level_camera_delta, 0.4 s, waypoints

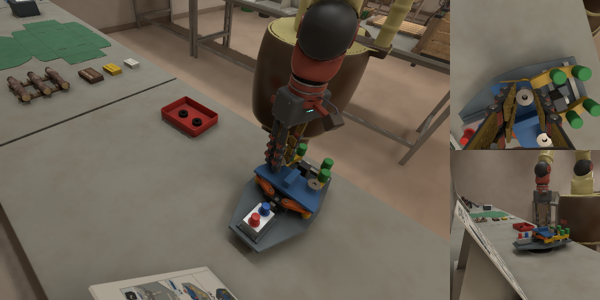R 161 386 378, 0 100 0, 90 0 44, 28. Base. Camera 504, 6 70 71, 100 -8 0

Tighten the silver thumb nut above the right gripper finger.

R501501501500568500515 B500500500
